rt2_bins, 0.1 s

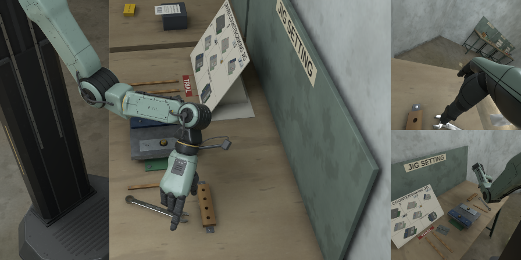R 697 -8 140, 4 -4 -100, 35 -94 5, 81, tips 19 -13 147, 20 121 150, 8 52 90, -13 49 80. Base. Camera 1279 -557 1223, -50 51 -70, 72 70 0

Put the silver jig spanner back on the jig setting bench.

0 126 128 126 128 128 139 76 128 130 129 128 126 129 128 128 128 128 128 128 128 128 128
